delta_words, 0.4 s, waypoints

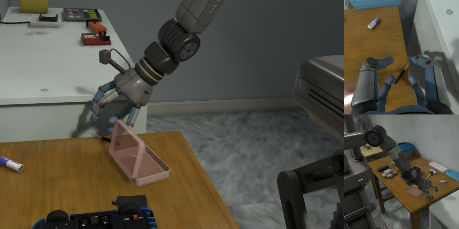R -115 364 709, -63 77 -8, 45 45 77, 49, tips 0 -31 123, 31 0 123, 0 31 123, -32 0 123. Camera 420, 4 44 90, 100 -8 0

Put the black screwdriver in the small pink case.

R down 34 near 1 tipaway 0 open 1t500500500i500500500m500500500r500500500
